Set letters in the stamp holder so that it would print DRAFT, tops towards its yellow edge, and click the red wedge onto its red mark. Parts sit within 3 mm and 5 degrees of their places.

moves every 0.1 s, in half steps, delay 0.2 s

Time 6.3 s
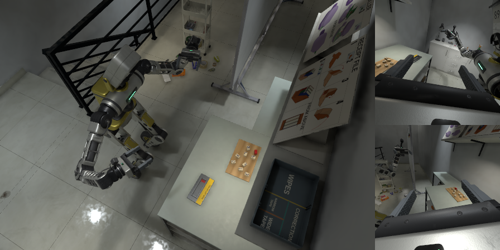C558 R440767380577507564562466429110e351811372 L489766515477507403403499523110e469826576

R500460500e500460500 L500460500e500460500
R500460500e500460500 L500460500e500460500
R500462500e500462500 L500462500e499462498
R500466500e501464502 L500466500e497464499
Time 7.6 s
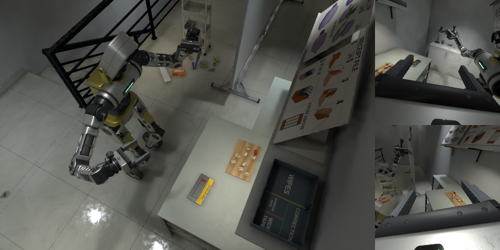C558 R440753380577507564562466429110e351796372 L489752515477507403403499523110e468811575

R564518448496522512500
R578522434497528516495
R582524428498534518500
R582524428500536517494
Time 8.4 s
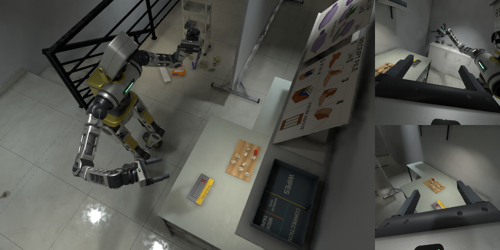C558 R470762354592527528535476409085e364785367 L489751515477507403403499523110e468811575

R562528444504538516500
R559530448505536513496
R556530451505538513500
R551530453507538512496
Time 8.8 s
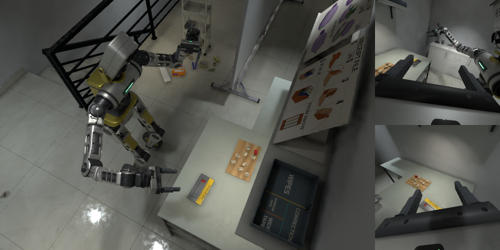C558 R483769342593537504512482402076e375783366 L489751515477507403403499523110e468811575

R546530457506538511500
R543532460506538511496
R540532465508538510500
R537532469507538508496
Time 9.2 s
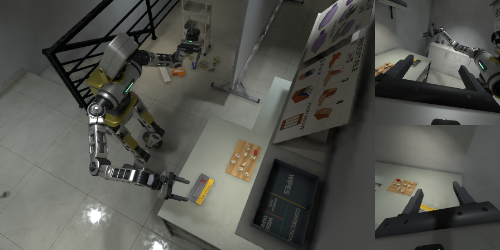C558 R493775332587546481485486402068e386782368 L489751515477507403403499523110e468811575

R532534471507538508500
R527534475509538507496
R522534479508538505500
R519536482508538503497
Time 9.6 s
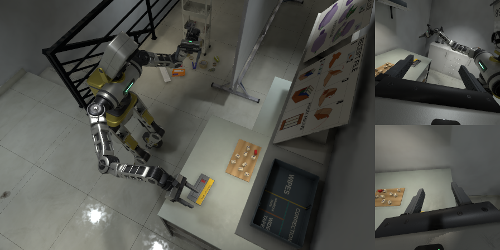C558 R500783325575553461459491409060e396781371 L489751515477507403403499523110e468811575

R514536486508538503500
R509538490508538503500
R504538494506538504500
R501538497505538502495
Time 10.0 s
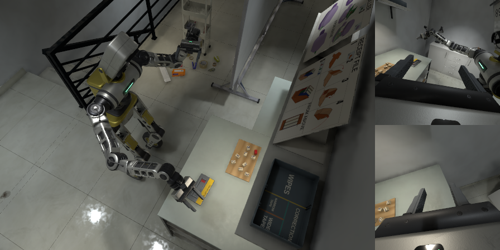C558 R504791322560558445435494424057e405781375 L489751515477507403403499523110e468811575

R498538501506538500500e531494518
R493540505506538500500e525486514
R486540509504538500500e524484512
R483542513504538500496e523488515
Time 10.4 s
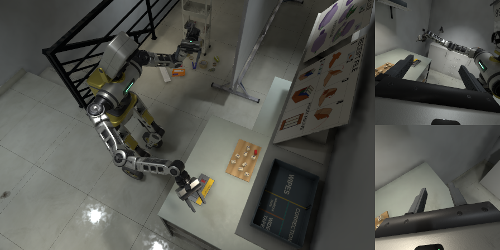C558 R503799322542561433416497445052e412779379 L489751515477507403403499523110e468811575

R479542517504540500500e522490517
R476544522504540499500e522496517
R471544526504538499500e516496513
R465544531504538499497e512496510
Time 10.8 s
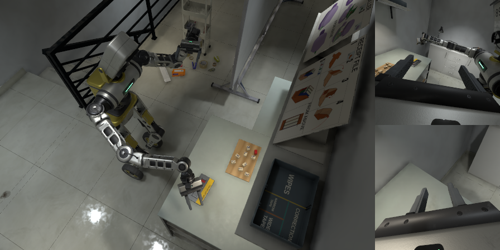C558 R499809326521563425404498472048e417778382 L489752515477507403403499523110e468811575

R460544535502538499500e510496509
R457546540500538500500e511506511
R454546541499538498500e507514508
R449548545500538500500e507514508
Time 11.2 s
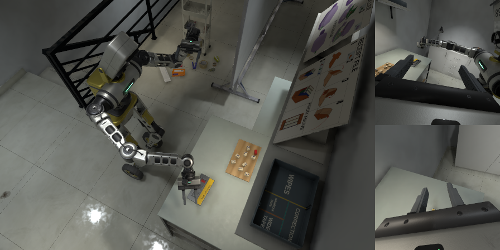C558 R490818333499563423400499500045e419778384 L489751515477507403403499523110e468811575

R448546548500536500500e507512506
R448544550500534500500e501510504
R446542550498532501500e501508502
R448538548498530501500e503506501
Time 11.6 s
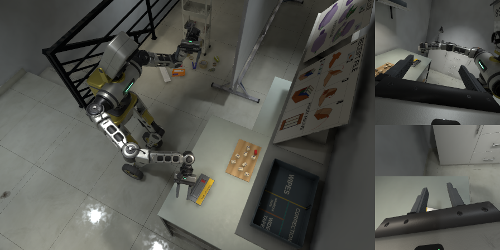C558 R479828343479563425404500527045e420780385 L489751515477507403403499523110e468811575

R457530540500524500500
R468522529501518502500
R483514517501510502500
hold
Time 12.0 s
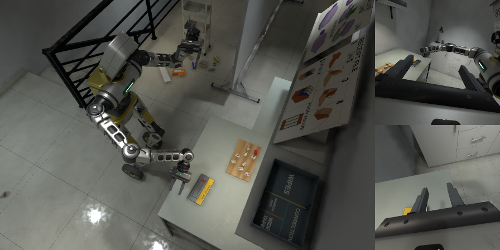C558 R469835352465562429410500544045e419782385 L489751515477507403403499523110e468811575

R498500501
hold
hold
R502500499 B500500501
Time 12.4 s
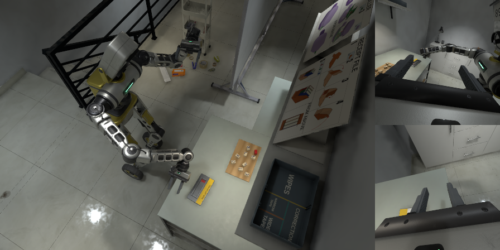C558 R469836353464562430411500545045e419783385 L489751515477507403403499523110e468811575

B503500508
B508500520
R503500501 B514500535
B520501548
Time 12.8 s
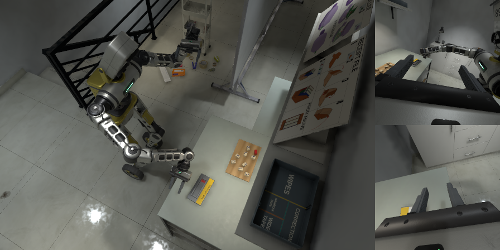C558 R474836354466562429410500543045e423783386 L490751517480507402402499520110e467811577

R503500503 L501500502 B524502559
B526502567
B528502571
R500500500 L499500503 B529501572
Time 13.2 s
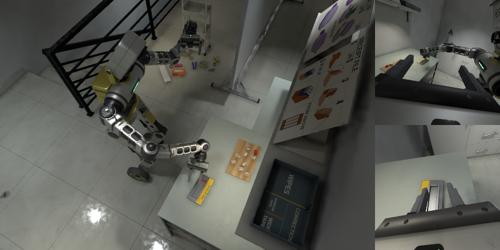C558 R506836369479562424404500527045e451783392 L494751532497507400400499503110e461811587

B528501570
L500500500 B526502565
B522502557
B518501547
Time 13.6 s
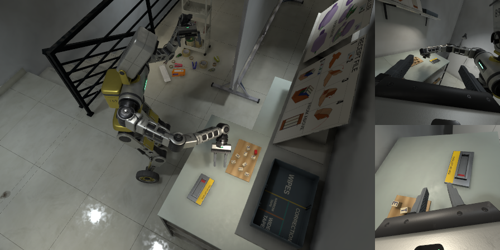C558 R542836394495562421400500506045e483783404 L495751551518507402402499482110e451811597

B513500534
R499500496 B508500520
R499500496 L501500497
R497500497
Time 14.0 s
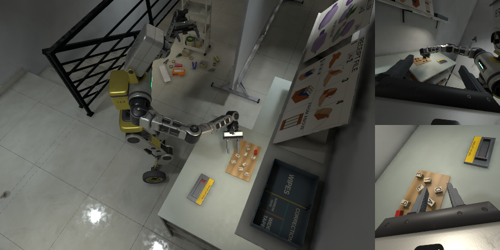C558 R558836410504562421400500495045e498783413 L494751561529507405404499471110e445811602

hold
hold
L500500500
hold
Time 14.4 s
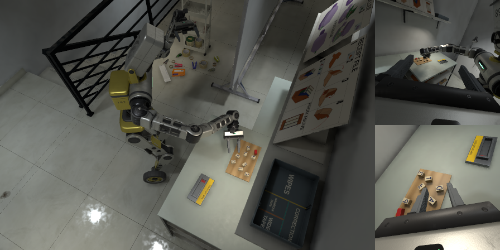C558 R557836409504562421400500495045e498783413 L494751560529507405404499471110e445811602

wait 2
R501514491500500500497
R501528480
R501536474
R501536474500498500496
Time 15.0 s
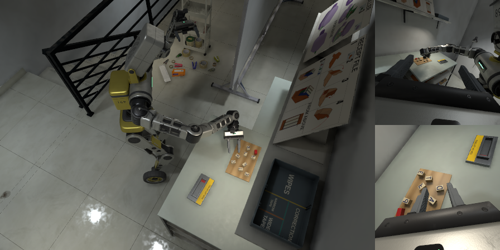C558 R557838408504562421400500495042e497784413 L494751560529507405404499471110e445811602

R502534476
R502532478
R500530483
R500524489
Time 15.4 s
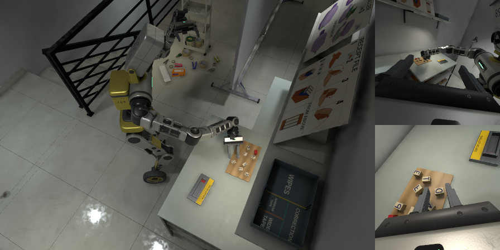C558 R558846403504562421400500494038e496788412 L494751560529507405404499471110e445811602

R502520493
R501520497
R499512498
hold
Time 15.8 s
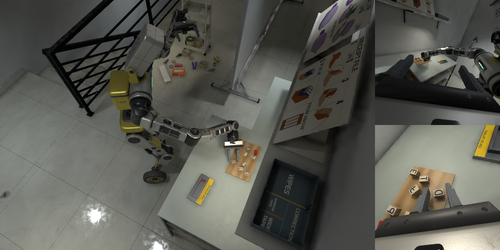C558 R558851400504562421400500494038e496790413 L494751560529507405404499471110e445811602

R500500500
hold
R500500500500500500462
R500500500
hold
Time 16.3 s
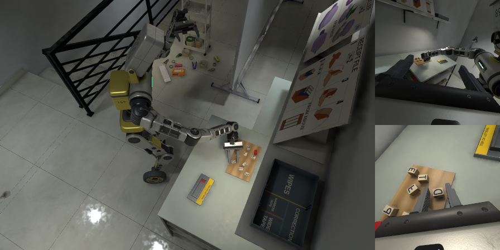C558 R558852400504562421400500494038e496790413 L494751560529507405404499471110e445811602

hold
R500496500
R500476500
R501454497500498500500
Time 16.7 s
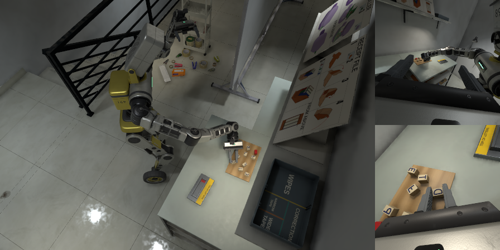C558 R558852400504562421400500494025e496790413 L494751560529507405404499471110e445811602

R506448487504492499500
R513454472506482500500
R519466459509474501500
R523478453511468502500
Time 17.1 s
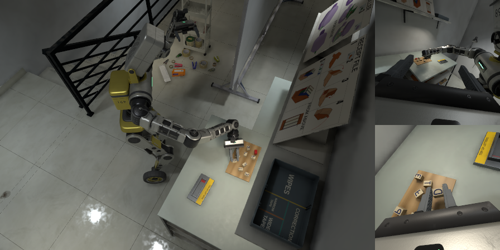C558 R559842397510563423401500487025e494784404 L494751560529507405404499471110e445811602

R524484450512464504500
R524486450512462504500
R522486451510464505500
R522486451510464505500
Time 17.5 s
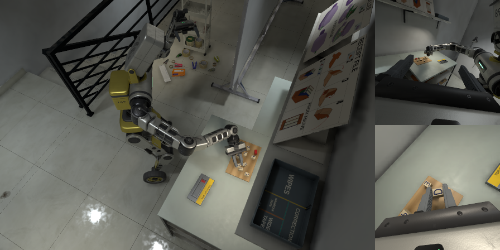C558 R564838387527570434408500461025e487779391 L494751560529507405404499471110e445811602

R522486451511464507500
R520486452511464507500
R516484453509464507500
R513486455507462506500
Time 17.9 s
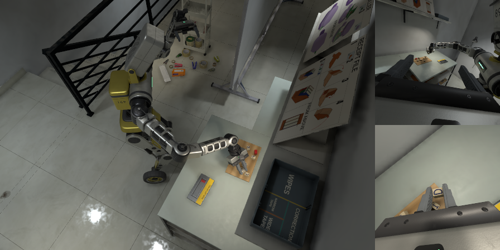C558 R569835376540577449421500438025e480776382 L494751560529507405404499471110e445811602

R504490460507462506500
R497492463504462505500
R489492466503462503500
R482494468501462504500
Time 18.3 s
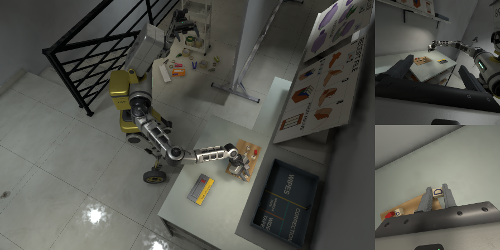C558 R570832367548581466442500418025e473775376 L494751560529507405404499471110e445811602

R477496472501462502500
R472498476500462500500
R466500479499460498500
R463500482499460498500
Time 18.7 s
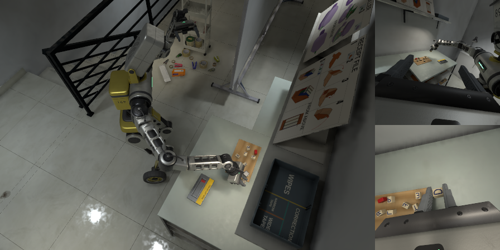C558 R565831361555581481468500405024e464774370 L494751560529507405404499471110e445811602

R458500484499462498500
R454502485499462496500
R451504489500462496500
R449504489500462496500
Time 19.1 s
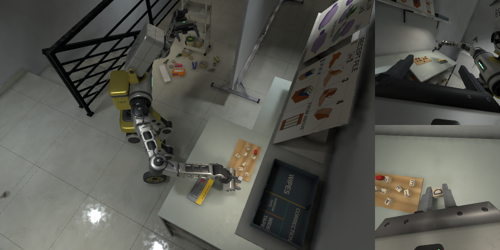C558 R556831357560580497496500400024e452773364 L494751560529507405404499471110e445811602

R443504492500460494500
R442504494502460493500
R438506496503462492500
R437508496503462492500
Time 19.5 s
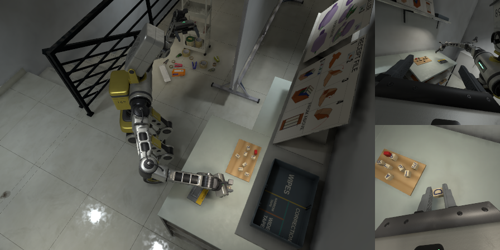C558 R544832355562577516525500403024e442772362 L494751560529507405404499471110e445811602

R434506500503462492500
R432506500503462492500
R430508501505462492500
R429508504507462491500
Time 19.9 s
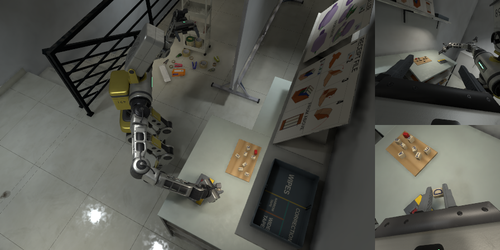C558 R529833354559573534551500414024e433769360 L494751560529507405404499471110e445811602

R426508502507462491500
R424508503507462491500
R427508504508464493500
R431508505508468493500e494508500 Le500500500
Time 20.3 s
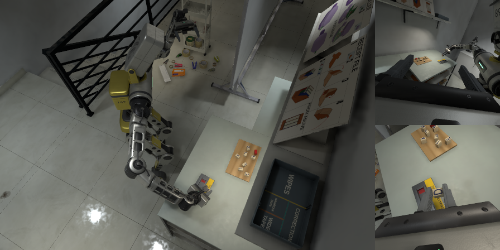C558 R513835355552567554573499431024e429768360 L494751560529507405404499471110e445811602

R446508504507474495500
R463504503505482496500
R480504503
hold
